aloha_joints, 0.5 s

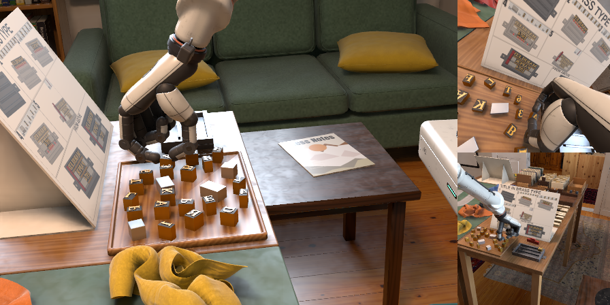R joints 1 21 109 -20 27 16, 651 -4 21, -17 4 -98, 96 -21 -17, 5, tips 25 47 155, 26 85 157, 9 61 100, -14 57 89, -30 57 80. Torso joints 431. Camera 503 997 474, 4 -91 -40, -100 -2 -5
[0.012, 0.365, 1.909, -0.354, 0.480, 0.273, 0.04, 0.025, 0.047, 0.155, 0.026, 0.085, 0.157, 0.009, 0.061, 0.100, -0.014, 0.057, 0.089, -0.030, 0.057, 0.080, 0.431]

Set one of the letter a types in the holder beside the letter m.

[0.080, 0.342, 1.821, -0.221, 0.645, -0.036, 0.00, 0.026, 0.055, 0.152, 0.027, 0.077, 0.153, 0.009, 0.061, 0.093, -0.014, 0.058, 0.083, -0.030, 0.059, 0.075, 0.430]
